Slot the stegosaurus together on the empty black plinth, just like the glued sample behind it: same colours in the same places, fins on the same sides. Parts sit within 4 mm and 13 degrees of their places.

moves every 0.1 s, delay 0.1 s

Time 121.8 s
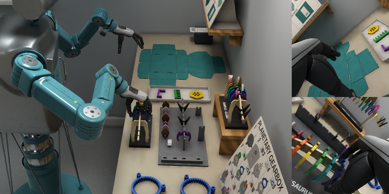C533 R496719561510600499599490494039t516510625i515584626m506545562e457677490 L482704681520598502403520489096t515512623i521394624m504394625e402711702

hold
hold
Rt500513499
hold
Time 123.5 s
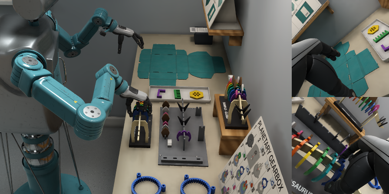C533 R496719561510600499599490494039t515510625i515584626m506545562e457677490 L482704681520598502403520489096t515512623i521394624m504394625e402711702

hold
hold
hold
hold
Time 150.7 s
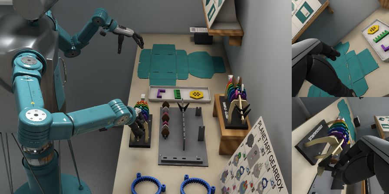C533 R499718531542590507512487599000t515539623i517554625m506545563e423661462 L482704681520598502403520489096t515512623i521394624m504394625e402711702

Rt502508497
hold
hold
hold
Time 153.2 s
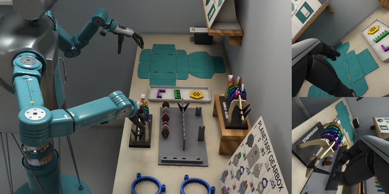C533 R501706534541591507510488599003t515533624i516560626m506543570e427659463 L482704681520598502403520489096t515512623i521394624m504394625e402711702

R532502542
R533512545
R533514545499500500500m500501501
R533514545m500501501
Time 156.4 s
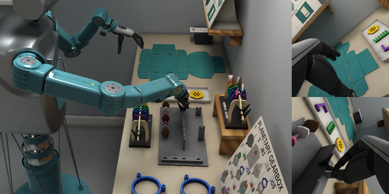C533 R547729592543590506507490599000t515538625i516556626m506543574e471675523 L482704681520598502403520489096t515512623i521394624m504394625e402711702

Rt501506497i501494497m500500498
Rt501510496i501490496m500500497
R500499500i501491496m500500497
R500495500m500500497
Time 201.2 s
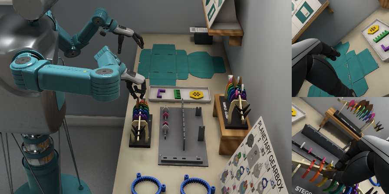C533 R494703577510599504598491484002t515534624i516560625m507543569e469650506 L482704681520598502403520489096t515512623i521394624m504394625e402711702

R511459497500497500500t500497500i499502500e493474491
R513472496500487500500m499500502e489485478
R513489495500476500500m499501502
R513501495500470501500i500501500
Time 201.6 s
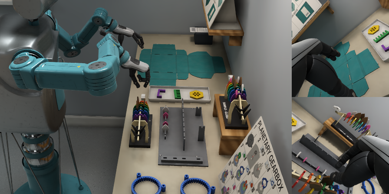C533 R498694576509599506600491502005t515532624i515561625m506542572e465644499 L482704681520598502403520489096t515512623i521394624m504394625e401711702

R515503496500469500500m500501502
R517506495500469500500
R518508494500468500500
R519510494500468500500
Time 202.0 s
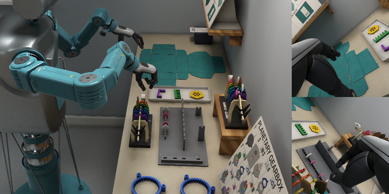C533 R505696574504600508589492546006t515532624i516562625m506543574e459649488 L482704681520598502403520489096t515512623i521394624m504394625e401711702

R520510494500469500500
R520510494500469500500
R520510494500469500500
R519511495500468500500
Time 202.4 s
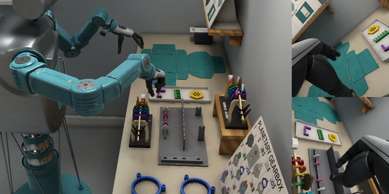C533 R514701571499600509556493583006t515532624i516562625m506543574e459653487 L482704681520598502403520489096t515512623i521394624m504394625e401711702

R517512496500468499500
R514512497500468499500
R512516497500471500500
R512529497500480500500e512516523
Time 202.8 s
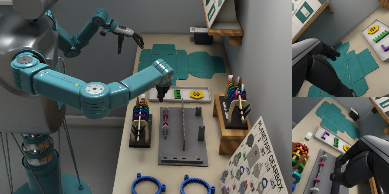C533 R519706569496600509520492598006t515532624i516562625m506543574e464660496 L482704681520598502403520489096t515512623i521394624m504394625e402711702

R512543496500490499500
R508552497499497499500
R503551499
R500541500
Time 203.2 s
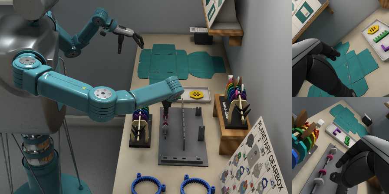C533 R523726568495600508512493599006t515532624i516562625m506543574e466670502 L482704681520598502403520489096t515512623i521394624m504394625e402711702

R500528499
R500514499
hold
R500500500
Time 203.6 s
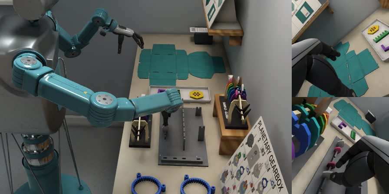C533 R523733568495600508512493599006t515532624i516562625m506543574e466674503 L482704681520598502403520489096t515512623i521394624m504394625e402711702

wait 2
R500503500
R500508500
R500512501e500503503
R500513501e500503503
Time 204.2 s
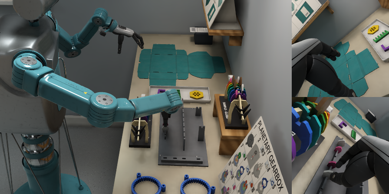C533 R523735568496600508512493599006t515532624i516562625m506543574e466675504 L482704681520598502403520489096t515512623i521394624m504394625e402711702

R500510500t500505500i500495500
hold
Rt500505500i501495500
Rt500504500i501495500
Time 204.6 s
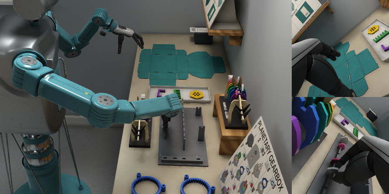C533 R523738568496600508512493599000t515536624i516557626m506543574e466676505 L482704681520598502403520489096t515512623i521394624m504394625e402711702

Rt500504500i501495500
Rt500504500i501495500
Rt500502499i500497499
Rt501506498i501493497m500500498
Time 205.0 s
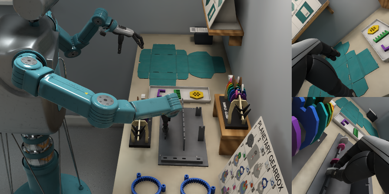C533 R523738568496600508512493599000t515538625i517555627m506543574e466676505 L482704681520598502403520489096t515512623i521394624m504394625e402711702

Rt501510496i501489495m500500497
Rt501512496i501492496m500500497
R500497500i501494497m500500497
R500491500t501511496i501494497m500500497
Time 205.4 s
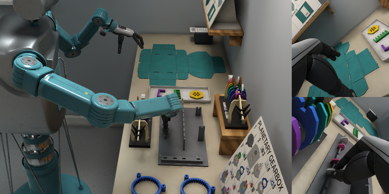C533 R523738568495600508512493599000t515537625i517551625m506543570e466676505 L482704681520598502403520489096t515512623i521394624m504394625e402711702

R499483499500501500500i501494497m500500497
R497476499500502500500
R494473498500510500500i501495497m500500497
R490476496500521500500
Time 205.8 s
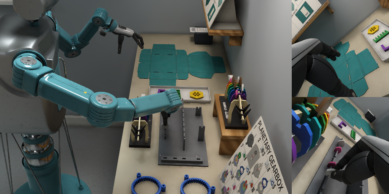C533 R522731568496600508515493599000t515536625i517551625m506543568e465671499 L482704681520598502403520489096t515512623i521394624m504394625e402711702

R486478494500528500500i501495497m500500497e484473464
R484477495500531500500e484469469
R483476496501531500500
R482477496501531501500t502512496i501495497m500501498
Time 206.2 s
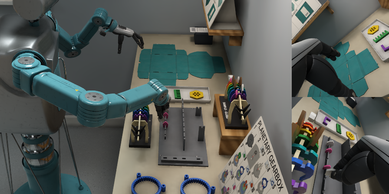C533 R516721566500600508552493585000t515536624i517551625m506543564e458660486 L482704681520598502403520489096t515512623i521394624m504394625e402711702

R483477495501531501500
R484476495500531501500
R484476495500531500500
R485476496501532500500
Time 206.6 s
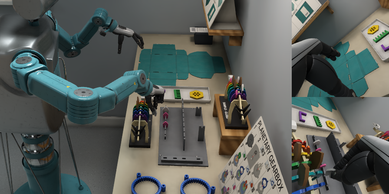C533 R509711564503600508583493555000t515536624i517551625m506544563e454655482 L482704681520598502403520489096t515512623i521394624m504394625e402711702

R486477495501532500500
R486478496500531500500e509488511
R486483496500530500500e512487517
R487490497500528501500
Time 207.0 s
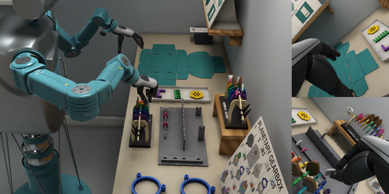C533 R502701562508600506599492507000t515536624i517551625m506544563e457651485 L482704681520598502403520489096t515512623i521394624m504394625e402711702

R490500497500521501500
R493513498
R496516499
R499509500499500500500
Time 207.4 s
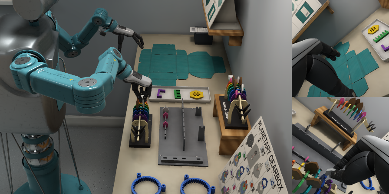C533 R499703561508600505599493488000t515536624i517551625m506544563e460652488 L482704681520598502403520489096t515512623i521394624m504394625e402711702

R500502500
hold
hold
R501501499501501502500
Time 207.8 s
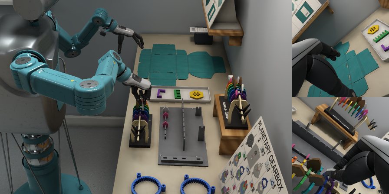C533 R499704561508600504599492489000t515536624i517551625m506544563e460652489 L482704681520598502403520489096t515512623i521394624m504394625e402711702

R502502499501502503500
R503502500501502504500
R503502500500501504500
R502503500500501502500i501496497m500501500
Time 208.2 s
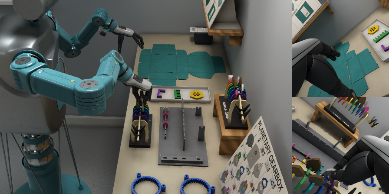C533 R500705560504600505599497486000t515536624i517551625m506544563e460652489 L482704681520598502403520489096t515512623i521394624m504394625e402711702

R500505500
R500506500t502513496i501494497
R500506500t501510497i501492497
R500506500
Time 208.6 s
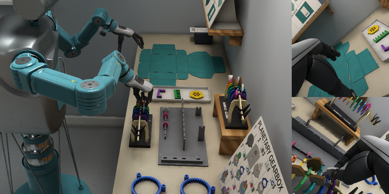C533 R500707560503600505599498486000t516540623i516555626m506545563e460654489 L482704681520598502403520489096t515512623i521394624m504394625e402711702

R500506499t502508498i502489496
hold
hold
R500500500
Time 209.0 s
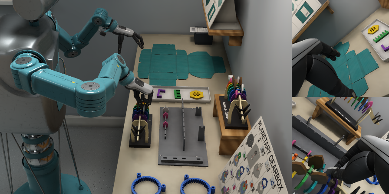C533 R500709560503600505599498486000t516540624i516555626m506545563e460654489 L482704681520598502403520489096t515512623i521394624m504394625e402711702

hold
hold
Rt501504498i501495498
Rt500500499i500499500
Rt500499500i500501500
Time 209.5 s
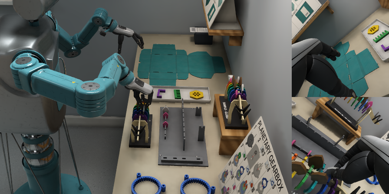C533 R500709560503600505599498485000t516538624i516555626m506545563e460654489 L482704681520598502403520489096t515512623i521394624m504394625e402711702

Rt500499500i500502500
Rt500498500i500502499
Rt500497500i499503500
hold
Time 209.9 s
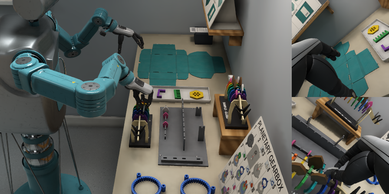C533 R500709560503600505599498485000t515536624i516557625m506545563e460654489 L482704681520598502403520489096t515512623i521394624m504394625e402711702

Ri499503500m500499503
R500495500m500499504
R500487501t500499500i500501500m500499507
R503479505500498500500t500497500i500502500m500500505
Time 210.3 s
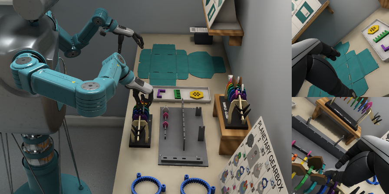C533 R500705561503600505599498486002t515534624i516560625m506544568e460653489 L482704681520598502403520489096t515512623i521394624m504394625e402711702

R508476513500494500500m500501504e504486508
R510482518500487500500m500500502e503488506
R509493518501478500500m500500502
R510504517501473499500m500500502
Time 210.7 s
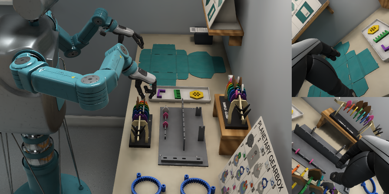C533 R504700567501600506600498509005t515532624i516561625m506544572e461650491 L482704681520598502403520489096t515512623i521394624m504394625e402711702

R513512520501471499500m500500502
R515515525501470499500
R515517527502470499500m500499501
R515517527502471499500m500499501e508507512
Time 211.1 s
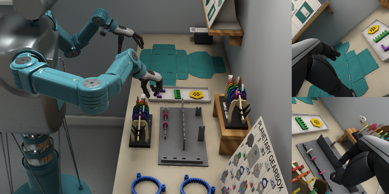C533 R510706578499600508587497550005t515532624i516562625m506544573e462654492 L482704681520598502403520489096t515512623i521394624m504394625e402711702

R515517527501471499500
R515516527501470498500
R515516527501470498500
R515516526501471498500
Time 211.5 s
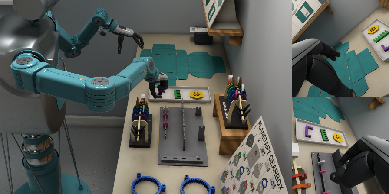C533 R517713589498600508558495581005t515532624i516561625m507543574e467658501 L482704681520598502403520489096t515512623i521394624m504394625e402711702

R515516525501471499500
R513515522501470499500
R510514517501470498500
R508519514501475498500
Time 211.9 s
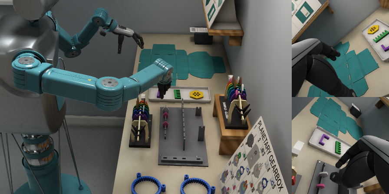C533 R522719597495600508520493598005t515532624i516561625m507543574e472667517 L482704681520598502403520489096t515512623i521394624m504394625e402711702

R508530516501486499500
R508535514500495499500
R505530507
R502519502
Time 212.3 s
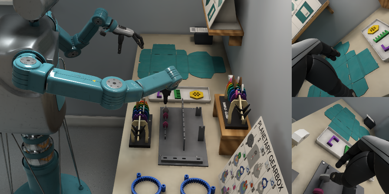C533 R524732602495600508512492599005t515532624i516561625m507543574e472675529 L482704681520598502403520489096t515512623i521394624m504394625e402711702

R501509500
hold
hold
hold
R500505499
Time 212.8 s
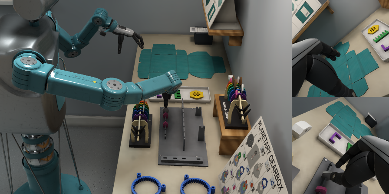C533 R524733602496600508512492599005t515532624i516561625m507543574e472676530 L482704681520598502403520489096t515512623i521394624m504394625e402711702

R500510500
R500513500
R500512500t500501500i500498500
Rt500503500i500496500
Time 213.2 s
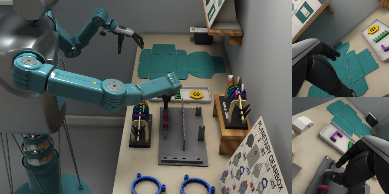C533 R524737602496600508512492599005t515532624i516561625m507543574e471679532 L482704681520598502403520489096t515512623i521394624m504394625e402711702

R500502500i500496500
R500500500t500503500i501495500
Rt500503500i501495500
Ri501495500
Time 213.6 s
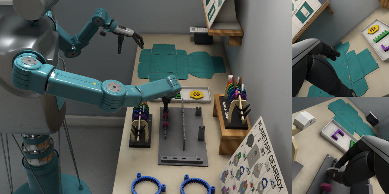C533 R524738602496600508512492599000t516536624i516556626m506543574e471679532 L482704681520598502403520489096t515512623i521394624m504394625e402711702

Rt499503501i500495500
Rt500499500i500498499
Rt500504499i500495498m500500499
Rt501508497i501492497m500500497
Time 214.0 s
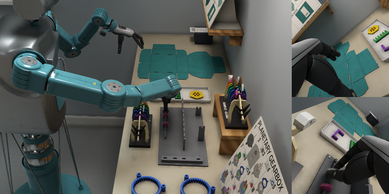C533 R524738602496600508512492599000t515536624i516553625m506543574e471679532 L482704681520598502403520489096t515512623i521394624m504394625e402711702

R500499500t501510496i502491496
R500494500m500500497e502493500
R500489500t501510497i502490497m500500497e502490497
R499485498500504500500i501490497m500500497
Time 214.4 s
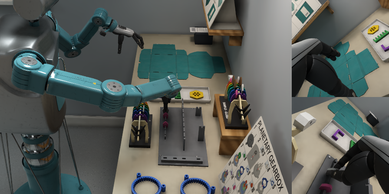C533 R524737602496600508512492599000t515538623i517553625m507544570e471677531 L482704681520598502403520489096t515512623i521394624m504394625e402711702

R496484495500509500500m500500497
R491482491499517500500
R486481489500525500500m500500497
R484481488501528500500
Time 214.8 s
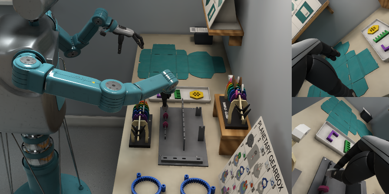C533 R522730599498600508530493595000t515538624i516553626m507544567e471670517 L482704681520598502403520489096t515512623i521394624m504394625e402711702

R482481488501528501500m500500497
R482481488501529502500e495484475
R483481488500529501500e494493480
R485480488500530501500m500501499
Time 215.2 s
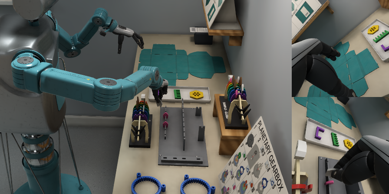C533 R515722594501600509565493575000t515538624i516553626m507544564e469663505 L482704681520598502403520489096t515512623i521394624m504394625e402711702

R486479488501530500500
R485480488501530500500
R485480488500530500500
R485480488499530500500
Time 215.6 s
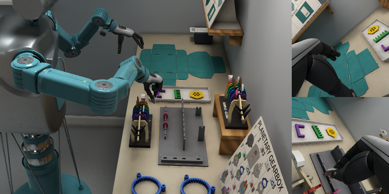C533 R508712588505600508593492536000t515538624i516553626m507545563e468661503 L482704681520598502403520489096t515512623i521394624m504394625e402711702

R484481488499530501500e505489511
R487485490500529501500e506489516
R490490493500527500500e507488521
R492501494499518500500e505494515
